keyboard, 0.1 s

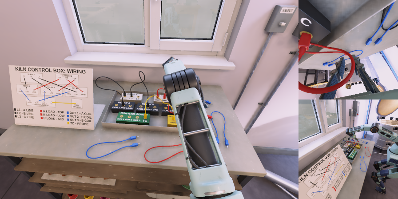R 289 527 581, 64 68 -35, 48 1 88, 26. Base. Camera 589, 0 63 77, 100 0 0

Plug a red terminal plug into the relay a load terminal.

> d6 f5 s6 q3 j1
